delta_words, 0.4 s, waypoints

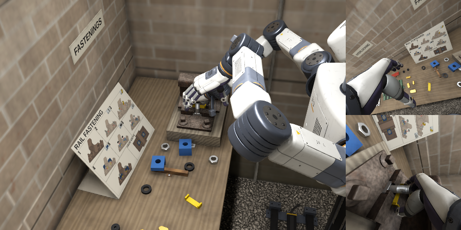R 61 1098 1313, 11 84 53, -97 -1 23, 44, tips 15 7 124, 15 86 126, 6 45 63, -10 43 56, -22 42 50. L 63 720 862, 0 100 0, 100 0 -6, 96, tips 15 12 123, 21 -106 124, 4 -106 125, -13 -107 122, -28 -104 102. Base. Camera 1223, -4 66 75, 100 6 0

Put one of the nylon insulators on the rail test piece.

R down 3 tipnear 1 open 4t500496500i500503500m500500500r500500500l501499501 L right 0 B500500500
